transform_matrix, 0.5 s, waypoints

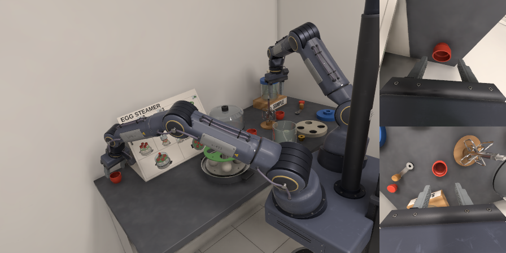R 522 -399 142, 1 0 -100, 34 94 0, 54. L 705 493 70, 46 8 -88, -18 98 0, 68. Camera -281 753 688, 74 -51 -44, -62 -77 -15
right matrix: -0.940 0.341 0.007 0.522 0.341 0.940 0.000 -0.399 -0.006 0.002 -1.000 0.142; gripper: 0.054
left matrix: -0.869 -0.180 0.462 0.705 -0.161 0.984 0.080 0.493 -0.469 -0.004 -0.883 0.070; gripper: 0.068

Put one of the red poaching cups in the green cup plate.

right matrix: -0.944 0.330 0.004 0.522 0.330 0.944 0.001 -0.399 -0.003 0.002 -1.000 0.142
left matrix: -0.874 -0.177 0.452 0.705 -0.156 0.984 0.083 0.490 -0.460 0.002 -0.888 0.071
